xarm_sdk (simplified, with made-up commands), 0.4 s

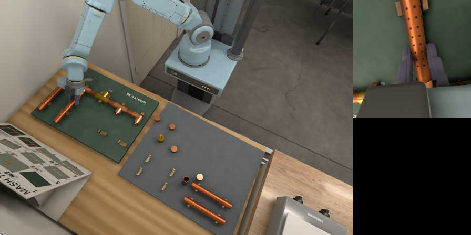R 586 -318 38, 42 -1 -91, -1 -100 1, 20. Base. Camera 873 254 883, -45 -17 -88, -46 89 7
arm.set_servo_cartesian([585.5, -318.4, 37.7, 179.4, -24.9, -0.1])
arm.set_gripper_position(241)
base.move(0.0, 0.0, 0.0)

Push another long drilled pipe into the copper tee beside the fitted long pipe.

arm.set_servo_cartesian([576.1, -317.9, 37.7, 179.9, -25.1, -0.3])
arm.set_gripper_position(8)
